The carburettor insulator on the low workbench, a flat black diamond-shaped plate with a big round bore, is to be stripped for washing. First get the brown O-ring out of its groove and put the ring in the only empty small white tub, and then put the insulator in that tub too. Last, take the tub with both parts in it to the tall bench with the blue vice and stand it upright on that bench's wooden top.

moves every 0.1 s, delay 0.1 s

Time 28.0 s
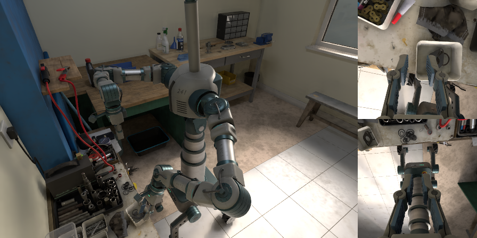C535 R431649436500600500453500588014e401607510 L460712377458586472433492574030e537633344

L495515498
L497517498
L498516500
L500511501
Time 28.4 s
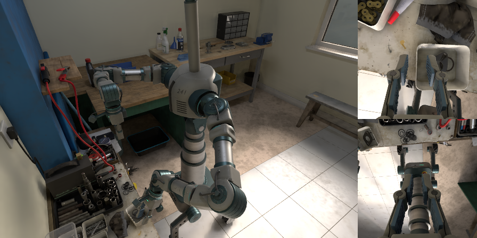C535 R431649436500600500453500588014e401607510 L458719376458586472433492574030e535636345

L501506501
hold
hold
L500498501500500500470
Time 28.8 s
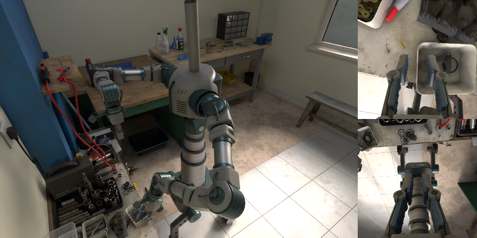C535 R431649436500600500453500588014e401607510 L458722376458586472433492574030e534639345

hold
hold
hold
hold
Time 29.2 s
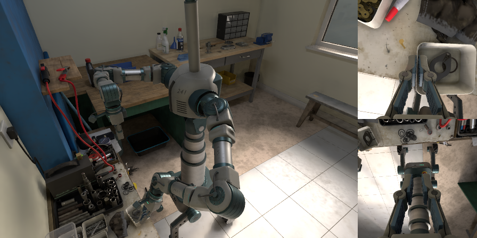C535 R431649436500600500453500588014e401607510 L458722376458586472433492574002e534638345

hold
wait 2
L501493501
L501487501
L500477501e502488497
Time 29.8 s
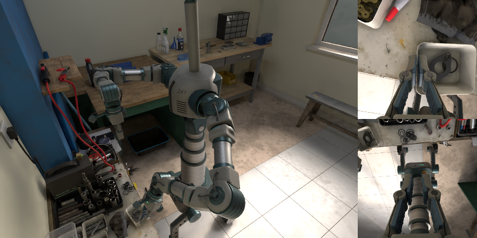C535 R431649436500600500453500588014e401607510 L458721376458586472433492574002e534638345

L500467501e503483496
L499456501499501500500
L498449501
L496446500500502500500
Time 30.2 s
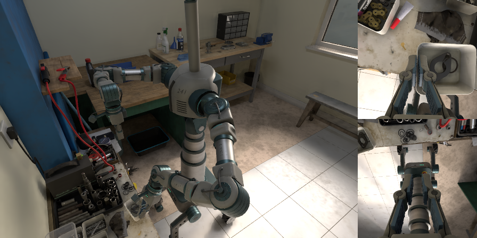C535 R431649436500600500453500588014e401607510 L458708376458586472434492575002e537632343

L494445499500504500500
L492444499500505500500e505475497
L491445499500506500500e503474498
L491445499500507500500
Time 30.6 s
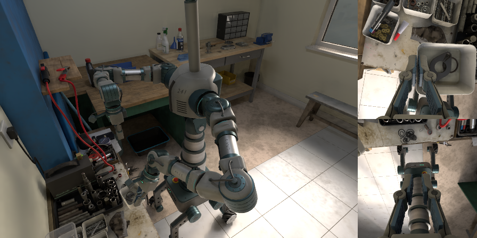C535 R431649436500600500453500588014e401607510 L456685375456586474438492578002e541622342

L490443499500507500500
L490444499500506500500
L490446499500506500500
L491453500500506500500
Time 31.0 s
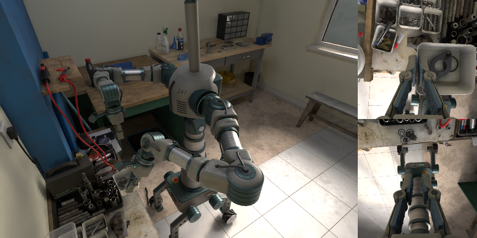C535 R431649436500600500453500588014e401607510 L452662374454586479446492584002e542613342

L493461500500505500500
L496473500500503500500
L498484501500502500500
L499491501
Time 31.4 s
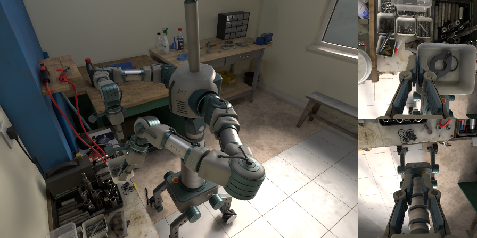C535 R431649436500600500453500588014e401607510 L449646374453587483452492587002e541608342

hold
hold
hold
B498500499
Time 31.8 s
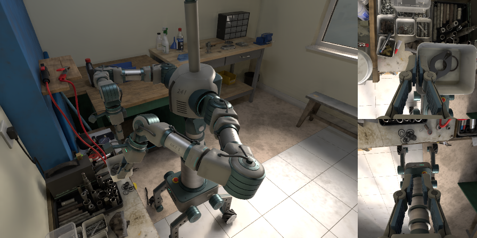C535 R431649436500600500453500588014e401607510 L449644374453587483453492588002e541607342

B490498494
B479496488
L502496504499500501500 B469495483
B459494478
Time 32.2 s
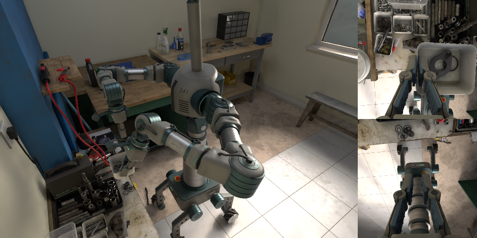C535 R434649441501600501455500589014e405607515 L451644379453587484455492589002e542607344

B450493473
B443492469
B439491466
B435491464
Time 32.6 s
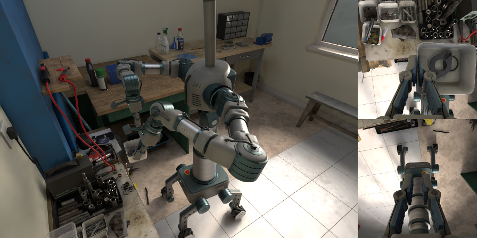C535 R449649463500600500463500593014e425607536 L460644399451586488463492593002e548607355

B434491463
B435491464
B437491465
B442492468
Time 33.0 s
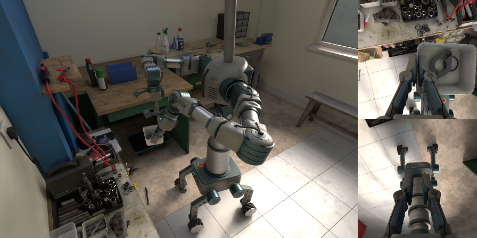C535 R471649487500600500474500596014e455607562 L475644423450586493473492596002e557607370

B448493472
B456494476
B466495481
B476496486
